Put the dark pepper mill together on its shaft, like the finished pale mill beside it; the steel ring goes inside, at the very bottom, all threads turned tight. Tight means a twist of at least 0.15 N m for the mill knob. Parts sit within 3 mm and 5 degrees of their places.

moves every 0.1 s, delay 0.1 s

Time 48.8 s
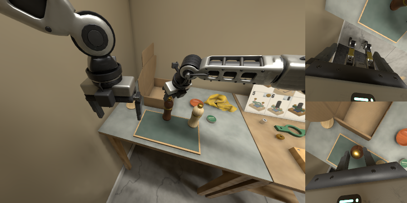C542 R521586350482591537590500544041e592525293 L475564301500600500600500493110e425468269

hold
R500500500497500499500
R500501500492500496500
R500501499489500494500
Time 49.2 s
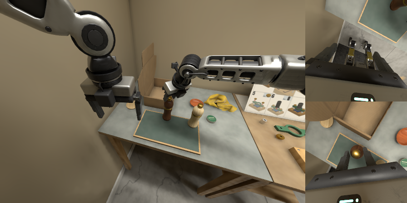C542 R521586350484593533590500544041e591525293 L475564301500600500600500493110e425468269

R500501499487500494500
R501501499486500494500
R501501498486500493500
R500500498487500493500
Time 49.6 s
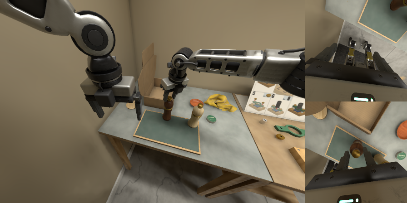C542 R521587349493599514590500544041e583525297 L475564301500600500600500493110e425468269

R500499499489500494500
R500500499492497496500
R500500500496492498500
R501500500500489500500
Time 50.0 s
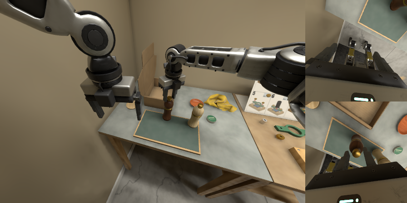C542 R521587349500600499587500549041e574525300 L475564301500600500600500493110e425468269

R500500500501488500500
R500500500500490500460
hold
hold
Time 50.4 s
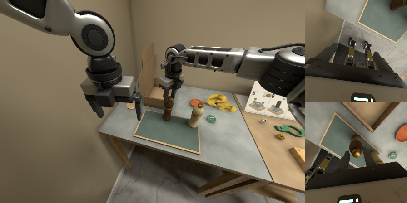C542 R521587349500600500580500560024e574525300 L475564301500600500600500493110e425468269

hold
R500501500500509500500
R500503500500524500500
R500503500500539500500
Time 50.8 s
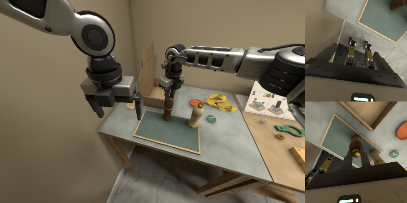C542 R521587349500600500585500552024e574525300 L475564301500600500600500493110e425468269

R500503500500551500500e499496500
R500503500500557500500
R500503500500559500500
R500503500500559500500
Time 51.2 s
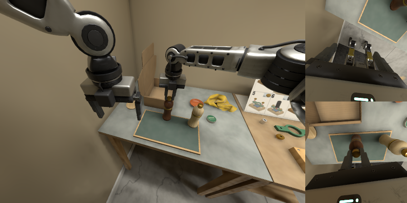C542 R522587349500600500598500479024e574524300 L475564301500600500600500493110e425468269

R500503500500559500500
R499503500500560500500e498496500
R499503500500560500500
R500503500500559500500
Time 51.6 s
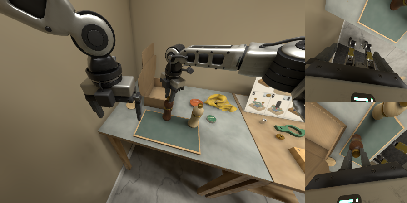C542 R521587349500600500545500411024e574522300 L475564301500600500600500493110e425468269

R500504500500559500500
R500504500500560500500e497494500
R499504500500560500500
R499504500500559501500
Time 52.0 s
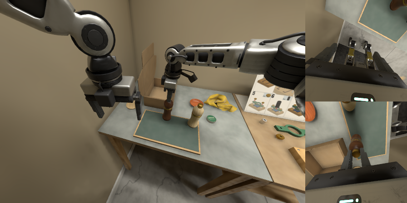C542 R522587349500600500460500408024e573520300 L475564301500600500600500493110e425468269

R500504500500559501500
R500504500500560500500
R499504501500560500500
R500504501500559500500e496493499
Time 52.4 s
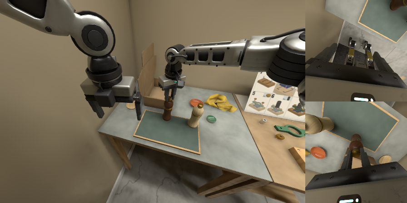C542 R521587349500600500404500473024e572518300 L475564301500600500600500493110e425468269

R500504500500559500500
R500504500500560500500
R500504500500560500500
R500504501500559500500
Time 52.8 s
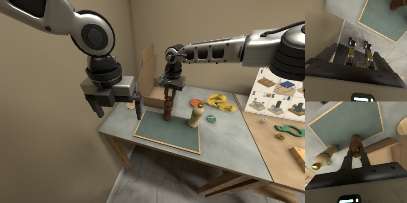C542 R521587349500600500425500566024e570514299 L475564301500600500600500493110e425468269

R500504501500559500500
R500504501500560501500
R501504500500560501500
R501504500500552500500e493491499
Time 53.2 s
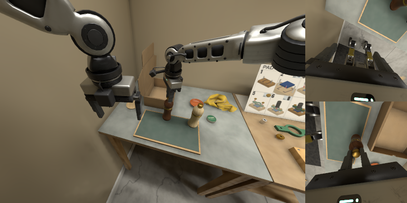C542 R521587349500600500492500600024e569512299 L475564301500600500600500493110e425468269

R500503500500539500500e494493499
R500503500500525500500
hold
hold
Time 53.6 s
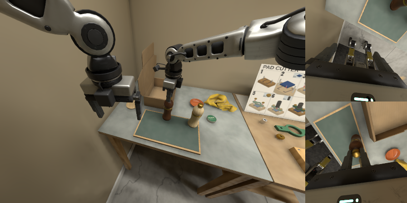C542 R521587349500600500541500591024e567509298 L475563301500600500600500493110e425468269

hold
R501503500500500500517
hold
hold
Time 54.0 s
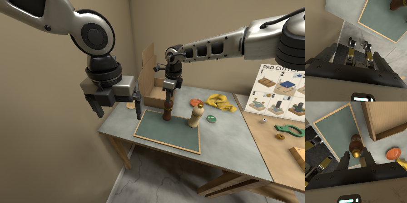C542 R522587349500600500542500591041e567509298 L475563301500600500600500493110e424468269

hold
R499500500500492500500
R499499500500477500500
R500499500500462500500
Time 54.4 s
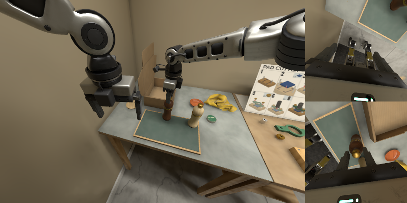C542 R521587349500600500533500594041e567509298 L475563301500600500600500493110e425468269

R501499500500450500500
R500499500500444500500
R500499500500442500500
R500500500500442500500
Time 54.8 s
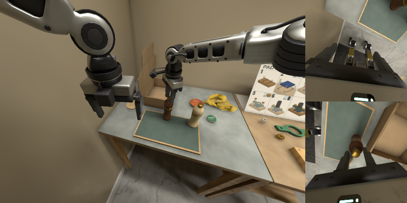C542 R521587349500600500460500591041e570512299 L475563301500600500600500493110e424468269

R500500500500442500500
R500501500500442500500
R500500501500442500500e501504501
R500500500500442500500
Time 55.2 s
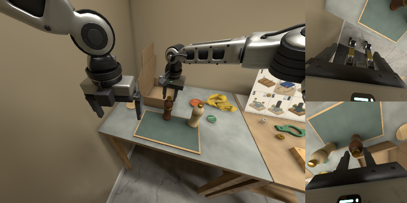C542 R521587349500600500404500528041e571516299 L475563301500600500600500493110e424468269

R500500500501442500500
R500500500500443500500
R500500500500443500500
R499500500500442500500
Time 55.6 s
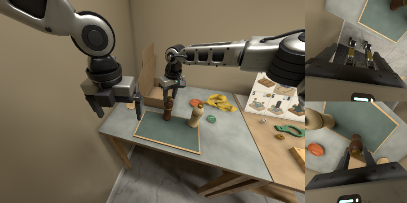C542 R521587349500600500416500445041e572518300 L475564301500600500600500493110e425468269

R500500500500442500500
R500501500500442500500
R500500500500442500500
R500500500500442500500e500500500
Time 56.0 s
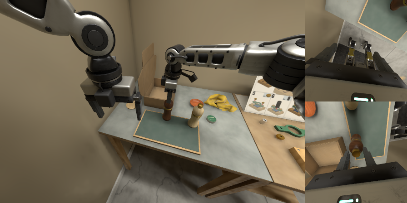C542 R521587349500600500488500401041e573521300 L475564301500600500600500493110e425468269

R500500500500442500500
R500500500500442500500
R501500500500442500500
R500500500499442500500
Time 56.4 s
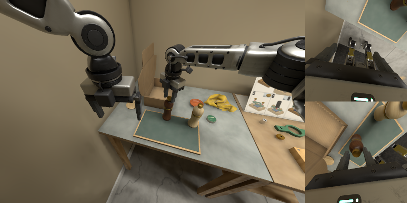C542 R521587349500600500568500427041e574522300 L475564301500600500600500493110e425468269

R500500500500442500500
R500500500500442500500
R500500500500442500500
R500500500500449500500
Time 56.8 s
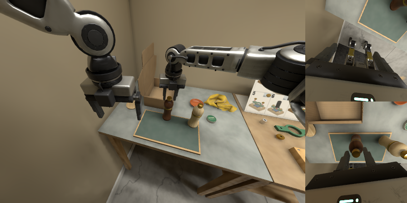C542 R522587349500600500600500505041e574524300 L475564301500600500600500493110e425468269

R500501500500462500500
R500500500500477500460
R500500500500490500500
hold
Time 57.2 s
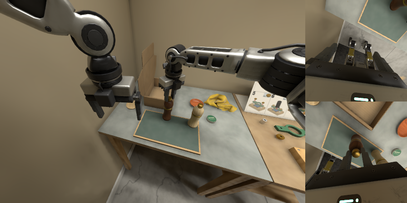C542 R521587349500600500585500552024e574526300 L475564301500600500600500493110e425468269

hold
R500501500500509500500
R500502500500524500500
R500503500500539500500e499496500
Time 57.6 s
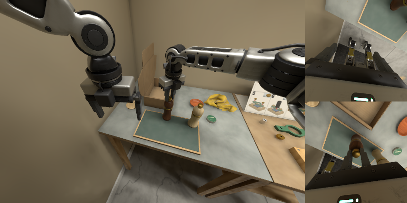C542 R521587349500600500590500544024e574526300 L475564301500600500600500493110e425468269

R500503500500551500500
R500503500500558500500
R500503500500559500500
R500503500500559500500
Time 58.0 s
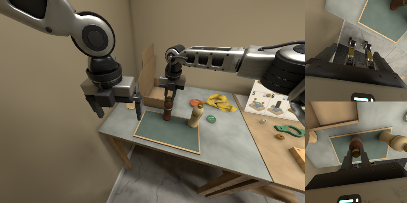C542 R522587349500600500595500469024e574524300 L475564301500600500600500493110e425468269

R500503500500560500500
R500503500500560500500e498495500
R500503500500560500500
R499503500500559500500
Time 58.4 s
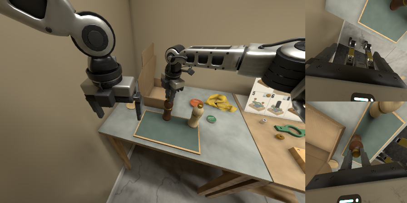C542 R522587349500600500537500407024e574522300 L475564301500600500600500493110e425468269

R499503500500559500500
R500503500500560501500
R500503500500560501500e499493499
R500503500500559500500
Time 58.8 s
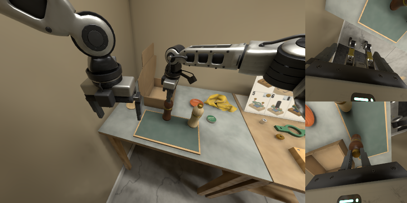C542 R522587349500600500451500413024e573521300 L475564301500600500600500493110e425468269

R499503501500559500500
R500503501500560500500
R500503500500560500500
R500503500500560500500
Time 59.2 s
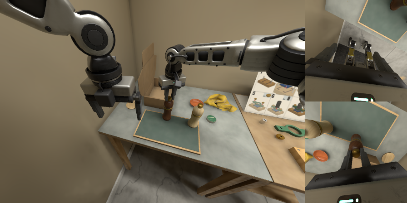C542 R521587349500600500402500482024e572518300 L475564301500600500600500493110e425468269

R500503500500559500500
R500503500500559500500
R500503501500560500500e494493500
R500503501499560500500
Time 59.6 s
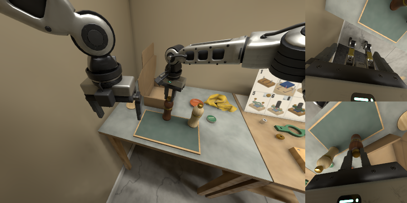C542 R521587349500600500424500565024e571515299 L475564301500600500600500493110e425468269

R500503500500560500500
R500503500500559500500
R500503500500559500500
R500503500500552500500
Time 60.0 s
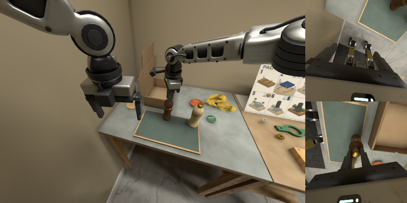C542 R521587349500600500502500600024e569512299 L475564301500600500600500493110e425468269

R500503500500540500500
R500503500500525500500
R500503500500511500500
hold
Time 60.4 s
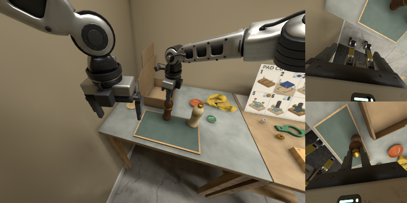C542 R521587349500600500550500587024e568510299 L475564301500600500600500493110e425468269

hold
R500503500500500500517
hold
hold
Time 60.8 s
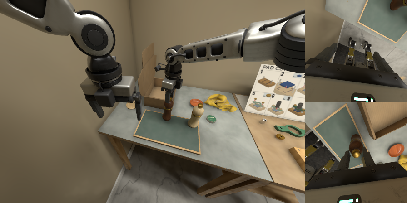C542 R521588349500600500551500586041e568510298 L475564301500600500600500493110e425468269

R500500500
R500500500500497500500
R500499500500484500500
R500498500500468500500
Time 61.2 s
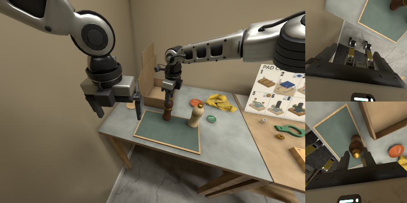C542 R521588349500600500547500588041e568510299 L475564301500600500600500493110e425468269

R500498500500454500500e502503501
R500499500500446500500
R500500501500442500500
R501500500500441500500
